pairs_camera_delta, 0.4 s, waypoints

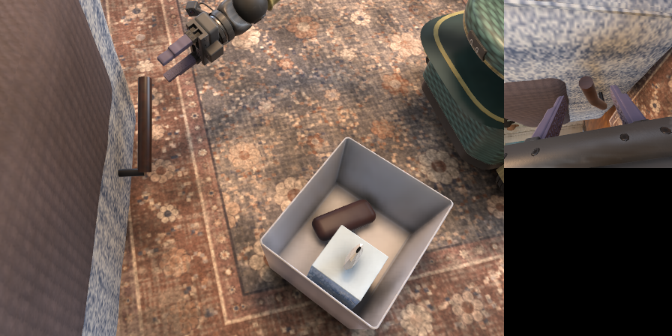R -172 -206 880, -75 64 -18, -4 22 97, 66. Camera 945, 3 -51 -86

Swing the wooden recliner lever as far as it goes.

position x=-11 y=+9 z=-2 rotation rx=-0.4 ry=+0.3 rz=+0.4
